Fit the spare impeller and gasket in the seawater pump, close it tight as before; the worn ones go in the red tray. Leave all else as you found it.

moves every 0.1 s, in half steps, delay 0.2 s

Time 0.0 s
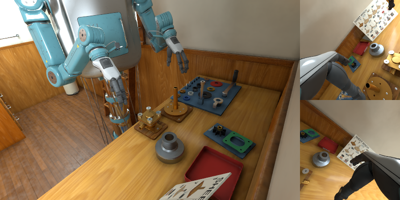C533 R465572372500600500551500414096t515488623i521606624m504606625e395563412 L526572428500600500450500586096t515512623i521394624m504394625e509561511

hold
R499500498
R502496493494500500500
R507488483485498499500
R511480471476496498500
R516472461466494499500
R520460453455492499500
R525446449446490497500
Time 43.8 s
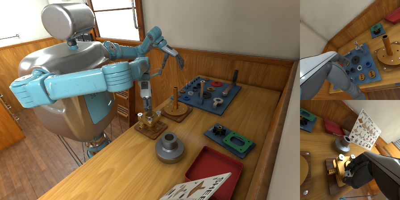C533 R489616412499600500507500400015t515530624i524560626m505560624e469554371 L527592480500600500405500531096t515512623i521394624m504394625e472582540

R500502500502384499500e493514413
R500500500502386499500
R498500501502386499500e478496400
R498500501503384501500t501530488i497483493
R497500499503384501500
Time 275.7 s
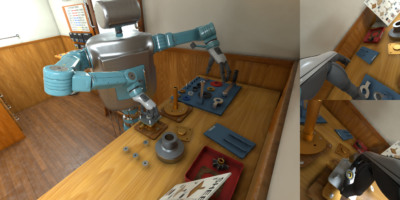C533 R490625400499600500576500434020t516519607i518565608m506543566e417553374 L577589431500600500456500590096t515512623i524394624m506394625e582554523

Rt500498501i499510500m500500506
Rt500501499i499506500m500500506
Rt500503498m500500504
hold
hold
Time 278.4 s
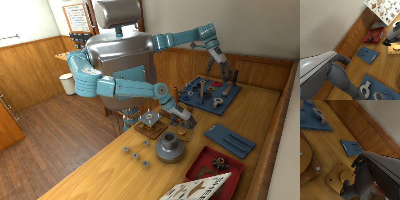C533 R528633388499600500592500461029t516516607i516577607m506543574e438561381 L577589431500600500456500590096t515512623i524394624m506394625e582554523

hold
hold
R499506498
R501514497
R501524497
R501530497
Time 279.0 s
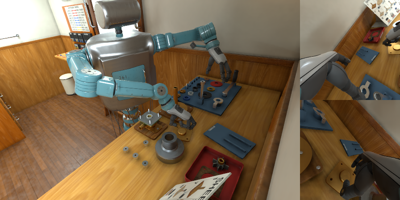C533 R528634388500600500592500461029t516516607i516577607m506543574e438561381 L577589431500600500456500590096t515512623i524394624m506394625e582554523

R501530497
R499524498
R500516500
R500510500t500502499i500497500
Rt501505499i501495500
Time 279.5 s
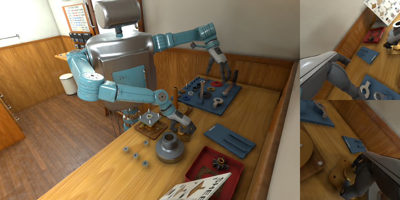C533 R528641387500600500592500461029t516516607i516577607m506543574e439566382 L577589431500600500456500590096t515512623i524394624m506394625e582554523

Rt501505500
Rt501504500i501495500
Rt500498500i500496500
Rt500501500i500498500
Rt500510498i501490497m500500497
Rt502519494i503484493
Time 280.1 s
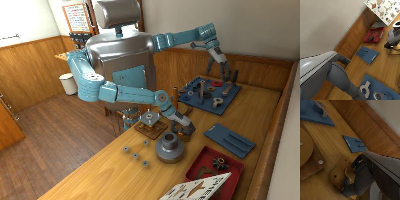C533 R528641387500600500592500461023t516519606i517572607m506543574e439566382 L577589431500600500456500590096t515512623i524394624m506394625e582554523

Rt502520493i503482491m500500497
Rt502521493i504480491m500500497
Rt502522492i504479491m500500497
Rm500500497
Rm500500497
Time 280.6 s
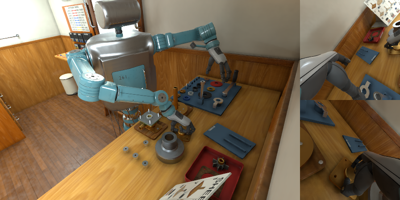C533 R528641387500600500592500461021t517522607i518571607m506543570e439566382 L577589431500600500456500590096t515512623i524394624m506394625e582554523

hold
R500498500m500500497
R500492500
R500482500m500500497
R502470499
R502464499
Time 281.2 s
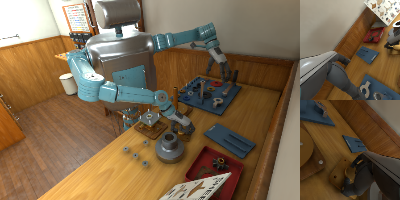C533 R528641387499600500592500461021t516521607i518571608m506543565e439565382 L577589431500600500456500590096t515512623i524394624m506394625e582554523

R500462500m500502499
R500462500
R498464501
R494458502
R485450505500504500500
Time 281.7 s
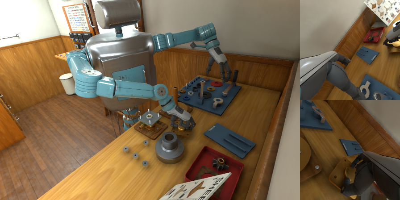C533 R528633387500600500592500461021t516521607i518571608m506545563e438561381 L577589431500600500456500590096t515512623i524394624m506394625e582554523

R470434510500508500500
R455424516500510500500
R438428523500514500500
R424442526501518502500
R411466531501520502500
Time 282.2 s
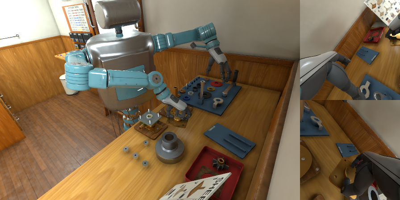C533 R522618389500600499590500457022t516521607i518571608m506545563e432551378 L577589431500600500456500590096t515512623i524394624m506394625e582554523

R402486534501522502500
R402502534501522502500
R413508530500520500500e462492494
R440516521500514500500
R464522512501508502500
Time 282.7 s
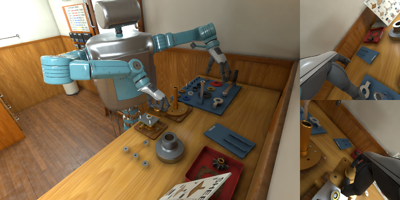C533 R498611397500600499581500441022t516521607i518571608m506545563e418544375 L577589431500600500456500590096t515512623i524394624m506394625e582554523

R483520506
R497510503501502502500
hold
hold
hold
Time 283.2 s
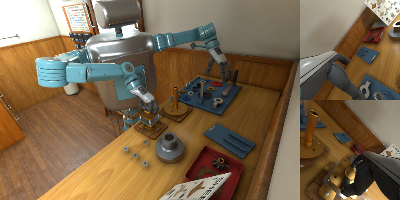C533 R489615401499600500576500435022t516521607i518571608m506545563e415546374 L577589431500600500456500590096t515512623i524394624m506394625e582554523

R498500501497504499500t504522491
R498504501493506498500
R498510501494504500500
R500514500
R500520500
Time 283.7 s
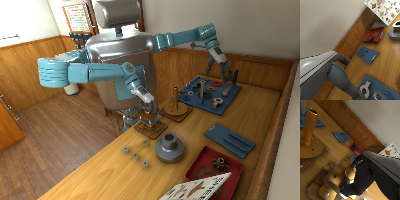C533 R489616401500600497574498433022t518521607i518571608m506545563e417546374 L577589431500600500456500590096t515512623i524394624m506394625e582554523

R500524500
R500530500
R498536501t501517495i502484493
R496538499t501506499i501494498
Rt500500501i500500501
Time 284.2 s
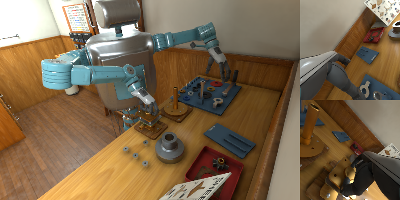C533 R490619401500600496574497433022t518521605i518571607m506545563e418548374 L576588431500600500456500590096t515512623i524394624m506394625e582554523

R503502497500500500500t501499501
hold
hold
hold
L500500500
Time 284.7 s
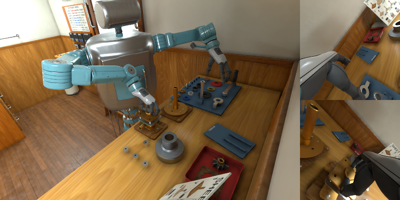C533 R491618400500600496574497433024t518520606i518572608m506545563e418548374 L577589431500600500456500590096t515512623i524394624m506394625e582554523

hold
R498504501t499505499i500495498m500498511
R498502501t499513497i501487495m500498508
Rt500521494i503480491m500500503
R497498499500498500500t501521493i503480490m500500497
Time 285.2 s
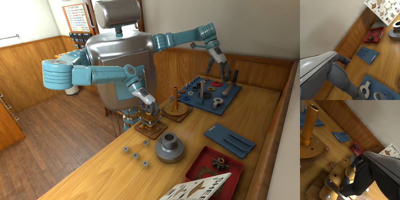C533 R490618401500600496574497433022t518521606i517572608m506543568e418548374 L577589431500600500456500590096t515512623i524394624m506394625e582554523

R496496499500496500500t502522493i504479490
R494496500500494500500t502522492m500500497
R496496501500494500500m500500497
R498496501m500500497
R500496500499498498500
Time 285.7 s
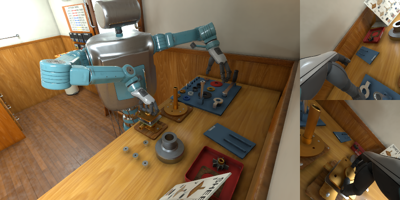C533 R489618401500600496577498436021t517522607i517571608m506544566e416547374 L577589431500600500456500590096t515512623i524394624m506394625e582554523

Rm500501498
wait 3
R501498502
R501500502
hold
R500502500
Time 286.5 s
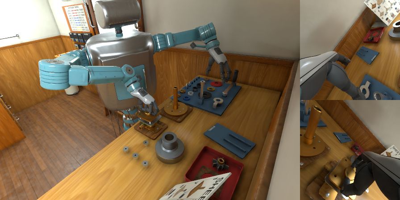C533 R489618401501600496577497436021t517522607i517571608m506544563e416548374 L577589431500600500456500590096t515512623i524394624m506394625e582554523

R500504500
R500504500
R500502500
hold
hold
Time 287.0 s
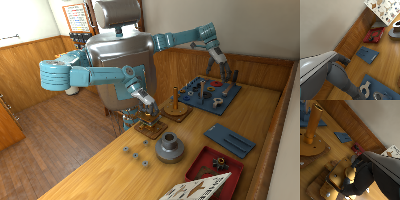C533 R489619401501600496577497436021t517522607i517571608m506544563e416548374 L577589431500600500456500590096t515512623i524394624m506394625e582554523

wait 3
R499496503
hold
R500496500
hold
hold
R500500500
R500506500
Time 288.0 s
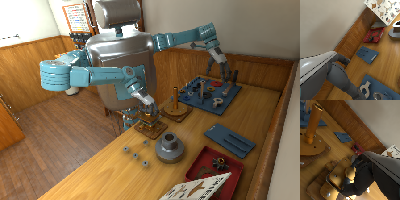C533 R489619401501600496577497436021t517522607i517571608m506544563e416549374 L577589431500600500456500590096t515512623i524394624m506394625e582554523

R500510500
R500512500
R501512502
R501508502t502517493i503484493
R500504500t501506498i501494498
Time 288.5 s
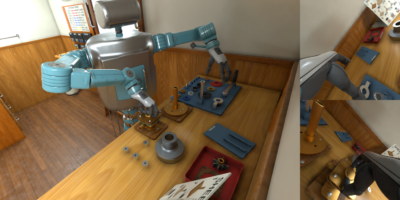C533 R489623401501600496577497436021t517522607i517571608m506544563e416551374 L577589431500600500456500590096t515512623i524394624m506394625e582554523

Rt500499500i500501500
Rt499498500
Rt499498500i499502500
Rt498497500i500502500
Rt498495501i499506500m500500502
Rt499496500i499505499m500499506
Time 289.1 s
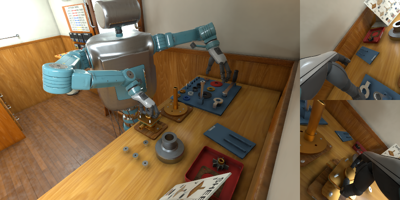C533 R490623401501600496577497436024t517520607i517573608m506544563e417551374 L577589431500600500456500590096t515512623i524394624m506394625e582554523

Rt500499500m500498507
Ri500500499m500499507
Rm500500505
hold
Rm500501502
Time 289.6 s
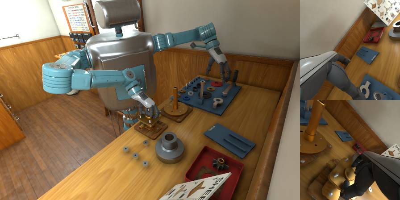C533 R489623401501600496577497436029t516516607i516578607m506543571e417551374 L577589431500600500456500590096t515512623i524394624m506394625e582554523

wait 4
R500502500
hold
hold
hold
R500490500
R497476499
R495458491
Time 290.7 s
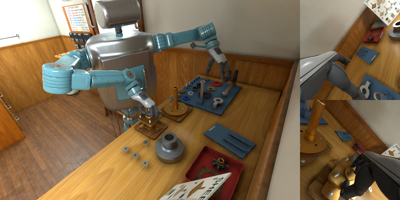C533 R489622401501600496577497436030t516516607i516578607m506544574e416551374 L577589431500600500456500590096t515512623i524394624m506394625e582554523

R491446486
R489454487
R490468491
R495484493
hold
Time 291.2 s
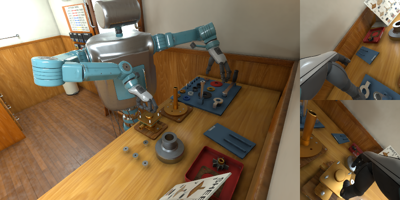C533 R487612398501600496577497436030t516516607i516578607m506544574e411543374 L577589431500600500456500590096t515512623i524394624m506394625e582554523

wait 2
Rt500499501i500501503m500500501
Rt502495508i500507511m499501512
Rt502486515i502517516m499512533
Rt499478515i506523513m499541547
Rt499478507i507518505m501554537
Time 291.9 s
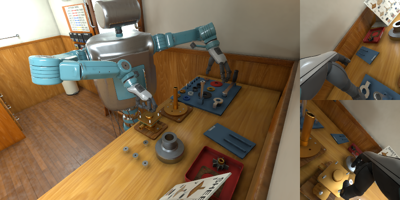C533 R487611398501600496577497436035t517513612i516583615m506543582e410543374 L577589431500600500456500590096t515512623i524394624m506394625e582554523

Rt499487501i505508501m501548517
Rt499494499i503503500m501527502
Rt499497499m501512499
hold
R496500495500502500500t500509501i500496501m500494500
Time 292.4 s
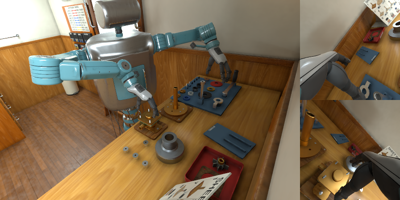C533 R487611398501600496577497436096t516489623i523606624m506602626e410543374 L577589431500600500456500590096t515512623i524394624m506394625e582554523

R488498483501504502500t500515502i500491501m500488500
R473500465501506502500t500516501i500490500m500488500
R458506445502508499500t500512500i500493499m500489500
R447518432502510499500t500511500i500492499m500488500
R440530425503512501500t500512500i500490500m500488500e418516503
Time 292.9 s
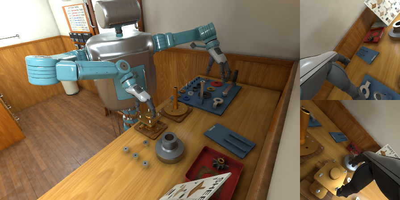C533 R483611393500600496575498434075t516503625i523593626m507594625e402544373 L577589431500600500456500590096t515512623i524394624m506394625e582554523

R442540423503512501500t500513500i500489500m500488500e422520506
R444544422503512501500t500510500i500489500m500488500e431526509
R447546432503512501500t500503500i500489500m500495500e442528509
R455540444502510499500t500502500i500495500m500494500e453522510
R469530460502508499500t500503500i500494500
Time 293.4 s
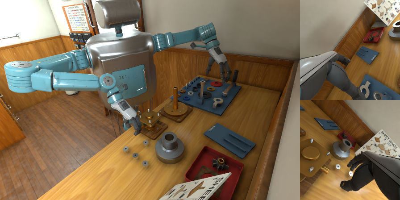C533 R469619375499600499568500427044t515519625i523580626m506577626e385548374 L577589431500600500456500590096t515512623i524394624m506394625e582554523

R484518478t500508498i500496499m500495498
R495506491t500501500i500498500m500499500
Rt500499500i500499500
R500500500
Rt500499500
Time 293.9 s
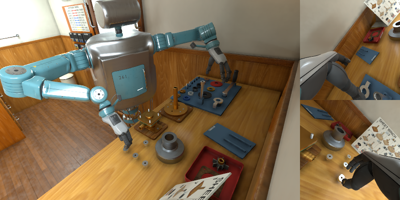C533 R462626365499600501564501423031t516525624i523571625m506570625e378552376 L577589431500600500456500590096t515512623i524394624m506394625e582554523

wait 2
R500510500
R500522500
R499536498
R501544497
R500540500
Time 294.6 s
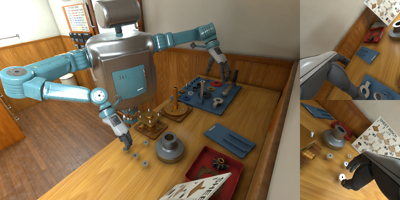C533 R462628365499600500564501423034t515522624i523571625m506571626e378553376 L577589431500600500456500590096t515512623i524394624m506394625e582554523

R500530500t500502500i501497500m500497500
Rt500505500i501495500m500494500
R500504500i500495500
Rt500504500i500495500m500494500
Rt500504500i500495500m500494500
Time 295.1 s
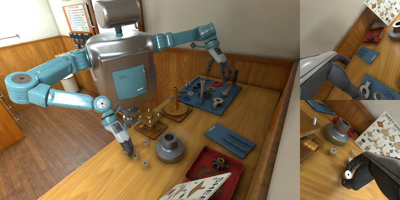C533 R462637365499600500564501423029t515524624i524568625m506568626e380558375 L577589431500600500456500590096t515512623i524394624m506394625e582554523

Rt500504500i500495500m500494500
Rt500499500i500495500m500500499
Rt500501500i500499500m500498499
Rt500508498i499498499m500495498
Rt501515496i499496498m500493498
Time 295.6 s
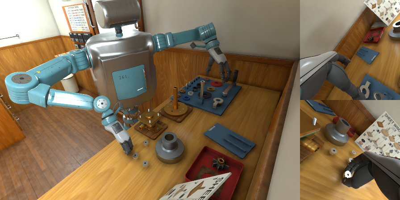C533 R462637365499600500564501423020t515527625i524561626m507562626e380558375 L577589431500600500456500590096t515512623i524394624m506394625e582554523

Rt501516496i499494498m499493497
Rm499492497
Ri499493498
Rt501514496
Rt501515496
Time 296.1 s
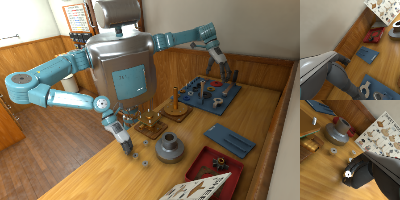C533 R462637365499600500564501423017t515529624i524561625m506562626e380558375 L577589431500600500456500590096t515512623i524394624m506394625e582554523

Rm500492497
R500492500m500491497
R500480500t501516495
R500460500
R505446507500502500500
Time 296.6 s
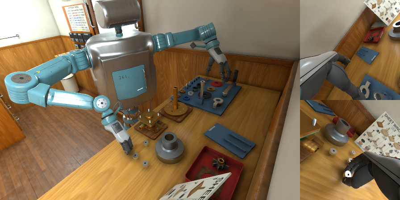C533 R462635365499600500564501423017t515529624i524561625m506561626e379557375 L577589431500600500456500590096t515512623i524394624m506394625e582554523

R525436548500508500500e530466494
R543434593500514500500e567464485
R547436604500514500500e588464486
R543440593500514500500
R540448586500512500500
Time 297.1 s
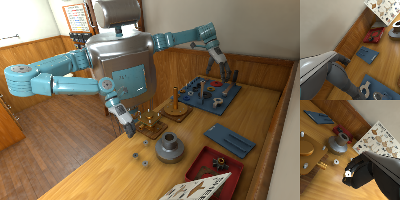C533 R469619380500600500558500418017t515530624i524561625m506562626e390549373 L577589431500600500456500590096t515512623i524394624m506394625e582554523

R537460582501512502500
R529482566501510502500
R522500545500506500500
R512508523
hold
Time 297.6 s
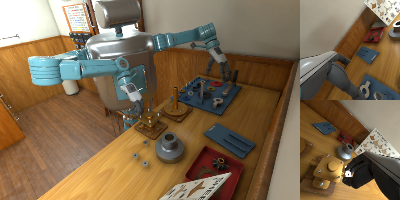C533 R478611399499600500549500413017t515530624i524561625m506562626e412544374 L577589431500600500456500590096t515512623i524394624m506394625e582554523

R500504500
hold
hold
Rt502515496i498492498m499491496
hold
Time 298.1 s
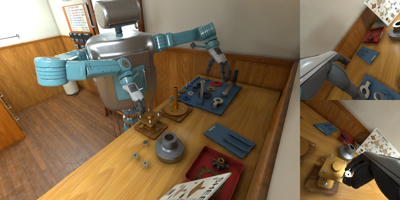C533 R478612400500600500549500413017t515530624i524561625m506562626e414545374 L577589431500600500456500590096t515512623i524394624m506394625e582554523

hold
R500500500500488500500
R500504500500474500500
R500508500500454500500
R501510502500434500500
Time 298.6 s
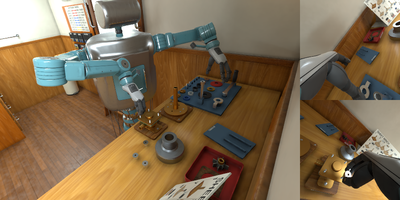C533 R478612400500600500555500416017t516529624i524561626m506561626e413544374 L577589431500600500456500590096t515512623i524394624m506394625e582554523

R498512501500420500500e419500498
R498514501502416499500e423496503
R500514500502418499500e441492506
R498512501500424500500e462482507
R500508500500442500500
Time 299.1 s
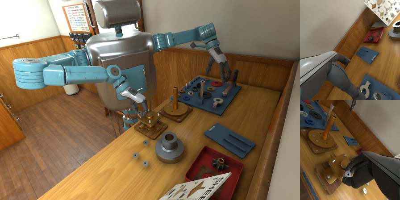C533 R478615400499600500596501474017t516529624i524561626m505561626e394544374 L577589431500600500456500590096t515512623i524394624m506394625e582554523

R500504500502464499500
R500502500502482499500t500515496i498492497
hold
Rt498515495m501492497
Rt498514495i499493497m501493497
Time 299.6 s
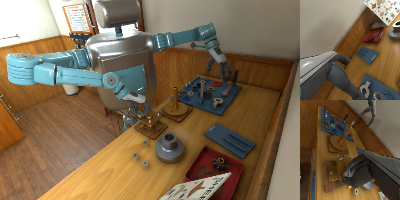C533 R478616400500600500600500504017t517529625i524561626m505561626e391541375 L577589431500600500456500590096t515512623i524394624m506394625e582554523

R498502501500504500500t498519494i499491497m500491496
R498502501501522502500t500529489i498486495m499486494
R498502501501546502500t500531487i498485494m499485492
R500502500498576501500
R500502500498598501500t502530488i497485494m500484492e562528489
